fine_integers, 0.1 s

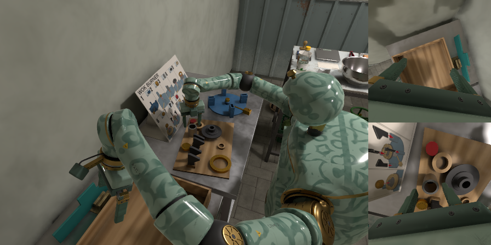R 565 -193 87, 0 1 -100, -81 -58 0, 61. L 551 388 308, 17 29 -94, 84 -54 -2, 110. Base. Camera 246 588 815, 32 -69 -65, -92 -40 -3
56484,-19304,8704,-27862,14366,61,6122,55131,38824,30818,-25725,-14000,-4344,11000,0,0,0

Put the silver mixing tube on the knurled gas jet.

56448,-19314,8478,-27868,14352,60,6122,55120,38818,30823,-25725,-14001,-4344,11000,-4,-3,-3
